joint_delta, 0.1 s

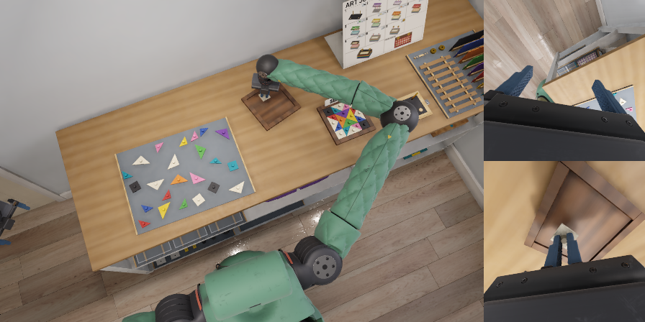R joints 116 56 -118 102 -77 81 -107, 778 -371 858, -1 0 -100, -53 -85 0, 11. L joints 132 87 -106 109 -79 114 -108, 559 631 1044, 0 0 -100, 74 -67 0, 110. Torso joints 460. Camera 102 7 2222, 30 -12 -95, -38 -92 -1

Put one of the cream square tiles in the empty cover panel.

R492505501449496506418489
